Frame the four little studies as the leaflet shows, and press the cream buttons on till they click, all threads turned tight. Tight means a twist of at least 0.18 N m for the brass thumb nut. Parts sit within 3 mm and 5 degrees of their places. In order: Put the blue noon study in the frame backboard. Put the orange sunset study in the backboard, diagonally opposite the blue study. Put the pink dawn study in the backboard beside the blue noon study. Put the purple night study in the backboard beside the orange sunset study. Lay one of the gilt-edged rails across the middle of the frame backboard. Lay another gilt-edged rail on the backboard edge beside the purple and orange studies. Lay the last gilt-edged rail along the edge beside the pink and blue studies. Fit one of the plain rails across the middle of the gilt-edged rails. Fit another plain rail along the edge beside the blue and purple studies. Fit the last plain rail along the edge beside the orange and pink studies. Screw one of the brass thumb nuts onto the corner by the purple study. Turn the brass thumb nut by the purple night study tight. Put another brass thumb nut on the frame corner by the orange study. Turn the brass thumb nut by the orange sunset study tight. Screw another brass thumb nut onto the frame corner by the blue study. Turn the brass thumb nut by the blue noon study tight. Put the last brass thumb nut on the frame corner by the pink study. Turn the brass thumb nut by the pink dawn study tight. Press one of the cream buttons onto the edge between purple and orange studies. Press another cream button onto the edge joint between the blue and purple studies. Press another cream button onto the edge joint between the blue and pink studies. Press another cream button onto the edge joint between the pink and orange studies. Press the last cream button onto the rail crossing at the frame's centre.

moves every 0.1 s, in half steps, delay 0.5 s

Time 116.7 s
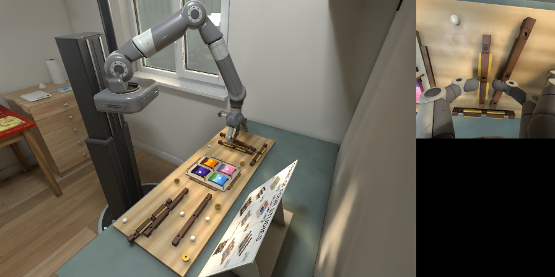C532 R538664505500600500551500586025t500475658i530625657m500523660r470624657e485511510

hold
R499502498
hold
R500500500
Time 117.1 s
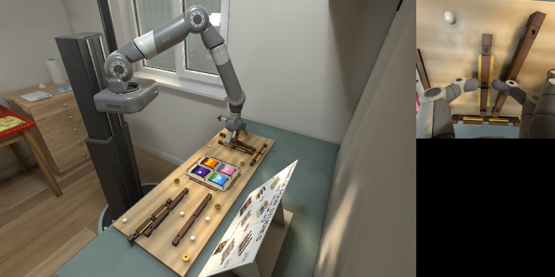C532 R537671504500600500553500585025t500475658i530625657m500523660r470624657e488516510

Rt500505500m500496500
Rm500495500
Rt500505500
Rt500504500m500495500
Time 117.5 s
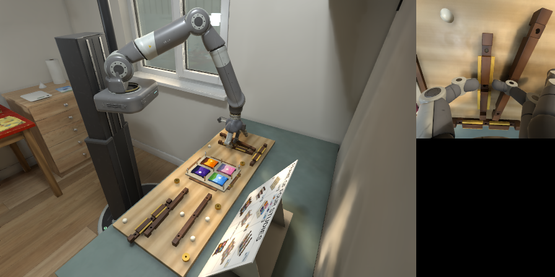C532 R537673504500600500553500585025t500475658i530625657m500523660r470624657e489518509

Rm500495500
Rt500503500m500495500
Rt500504500m500495500
Rt500500499m500499499
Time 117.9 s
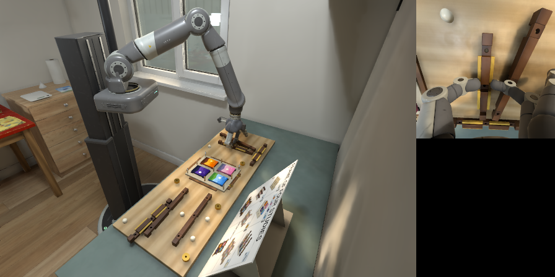C532 R537673504500600500553500585018t500478658i530625657m500519660r470624657e489518509

Rt500502498i500496503m500496497r500497503
Rt500503497i500493506m500493495r500493506
Ri500493506
Rt500505497i500492506m500492496r500492506
Ri500492506r500492506
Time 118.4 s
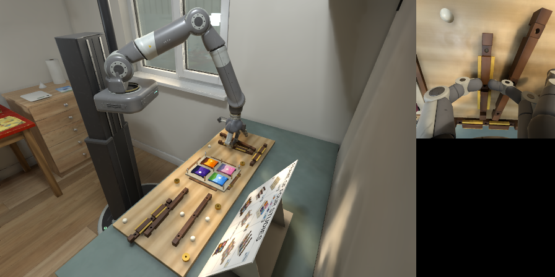C532 R537673504500600500553500585010t500481659i530625657m500515661r470624657e489517509

Ri500492506r500492506
Ri500492505r500492505
Ri500492505r500492505
R500494500i500492505r500492505
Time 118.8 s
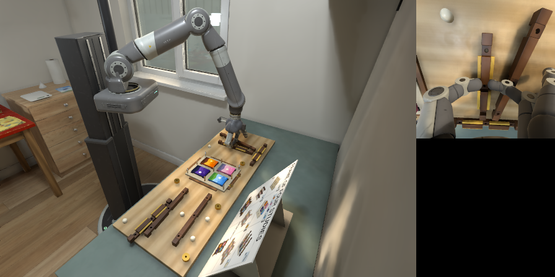C532 R537673504500600500553500585011t500481658i530618663m500514660r470618662e489518509

R500484500i500492505r500492505
R500464500
R499446498
R497438497500498500500e476458506
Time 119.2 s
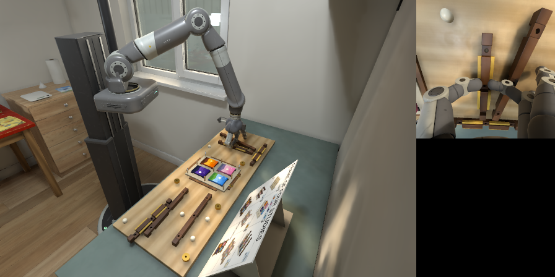C532 R537673504500600500553500585011t500481658i530608670m500514660r470608670e489518509

R495444491500492500500
R486464475500480500500
R475484453500464503500
R462494427500446503500
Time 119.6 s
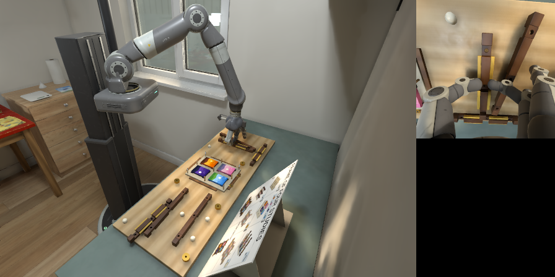C532 R537667504500600500553500585011t500481658i530599675m500514660r470600675e487514509

R450498410500434500500
R445500402500426500500
R443502399500424500500
R443504399500422500500
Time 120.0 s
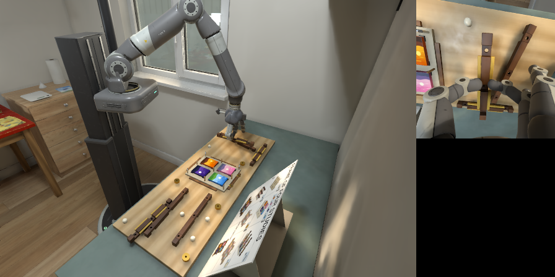C532 R535657500500600500543500590011t500481658i530599675m500514660r470599675e482505507

R443506399500422500500
R444510400500424500500e470498406
R447512403501428502500e470502415
R454510421498438501500e471506424
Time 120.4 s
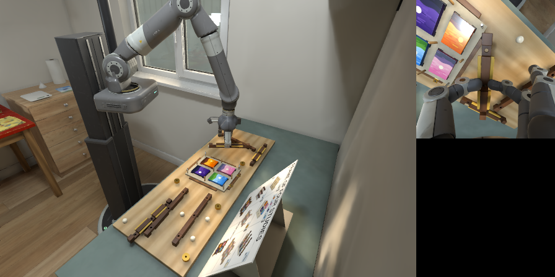C532 R524657481500600499492501600011t500481658i530599675m500514660r470599675e480501489

R464508438498452501500e470506436
R477504462500472500500
R490502482500488500500
hold
